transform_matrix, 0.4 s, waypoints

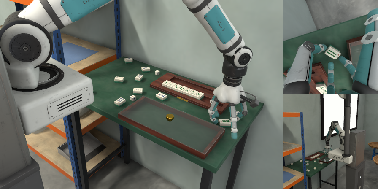R 584 -310 25, 0 0 -100, -42 91 0, 51, tips 0 -33 147, 113 -37 129, 20 27 147, -19 27 147, -112 -37 129. Base. Camera -209 -632 612, 63 58 -52, 68 -73 1
matrix: -0.908 -0.419 -0.001 0.584 -0.419 0.908 0.000 -0.310 0.001 0.000 -1.000 0.025; gripper: 0.051; thumb: 0.000 -0.033 0.147; index: 0.113 -0.037 0.129; middle: 0.020 0.027 0.147; ring: -0.019 0.027 0.147; little: -0.112 -0.037 0.129
base: 0.000 0.000 0.000

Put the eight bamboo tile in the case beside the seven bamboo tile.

matrix: -0.908 -0.419 0.000 0.584 -0.419 0.908 0.000 -0.310 0.000 0.000 -1.000 0.022; gripper: 0.038; thumb: 0.000 -0.028 0.146; index: 0.111 -0.036 0.131; middle: 0.017 0.023 0.146; ring: -0.015 0.022 0.146; little: -0.111 -0.036 0.130
